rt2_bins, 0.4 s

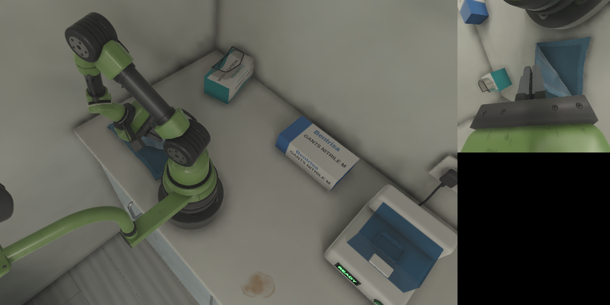R 162 -21 124, -37 -52 -77, -1 83 -56, 2. Camera -308 221 809, 36 -42 -83, -69 -72 6

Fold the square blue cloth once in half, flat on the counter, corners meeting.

0 128 128 128 128 128 127 255
